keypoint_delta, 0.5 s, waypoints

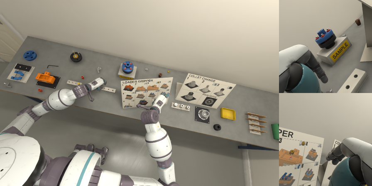R 254 923 291, 23 94 26, 63 -35 69, 119, tips 21 -14 152, 30 130 154, 6 130 155. L -203 1088 471, 18 95 25, -59 31 -75, 12, tips 21 -36 154, 23 -81 155, 8 -55 93. Base. Camera 1169, 10 93 35, 99 -11 0

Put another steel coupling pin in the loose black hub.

R499500500500500500499500500t500500500i500500500m500500500 L501520498502500500502500500t500500500i500500500m500500500 B500500500
